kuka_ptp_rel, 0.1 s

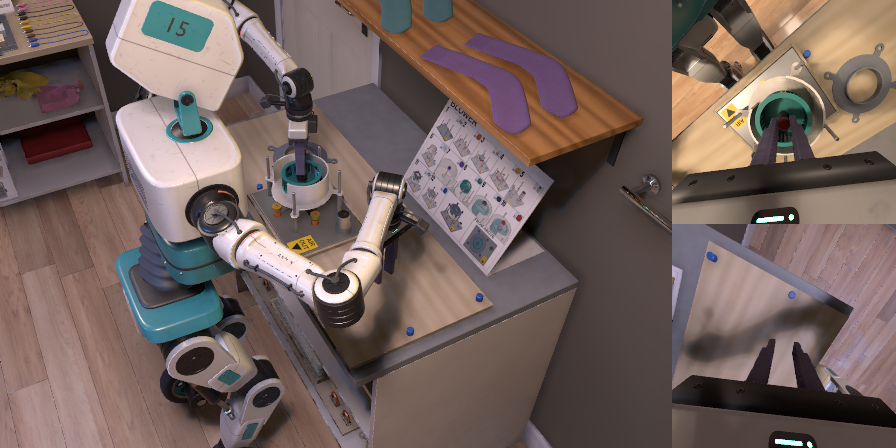R joints 107 73 -100 119 -83 93 -62, 380 -330 946, 0 0 -100, -95 -31 0, 33. L joints 126 25 -116 115 -63 70 47, 370 84 967, 0 0 -100, 49 87 0, 21. Torso joints 333. Base. Camera -227 -1247 2142, 34 64 -69, 89 -46 0

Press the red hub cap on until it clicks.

L: PTP_REL {A1 -0.10, A2 -0.02, A3 -0.08, A4 0.05, A5 -0.14, A6 -0.12, A7 0.07}
L: GRIP(0.4)
